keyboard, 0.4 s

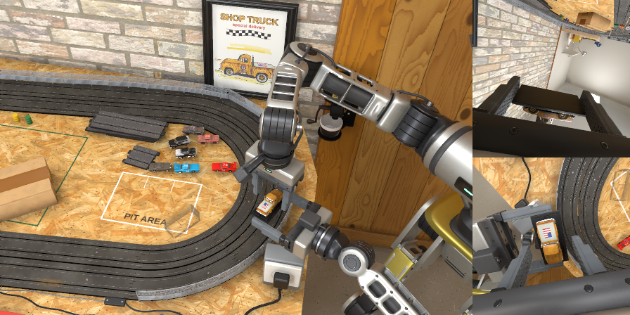R 71 814 631, -1 100 0, -81 -1 59, 60. L 70 856 631, -80 0 60, -60 0 -80, 89. Camera 1083, 0 74 67, 100 0 0

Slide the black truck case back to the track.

R> f19 L> x9
